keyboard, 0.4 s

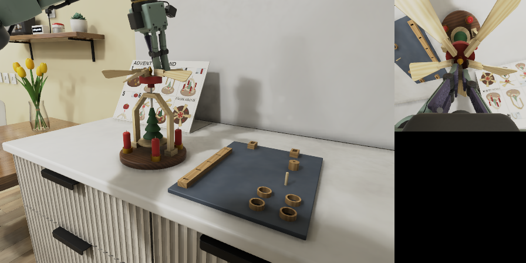R -101 17 663, 18 97 16, -67 0 74, 7. Base. Camera 268, 0 28 96, 100 -2 0

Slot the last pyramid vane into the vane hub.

> z10
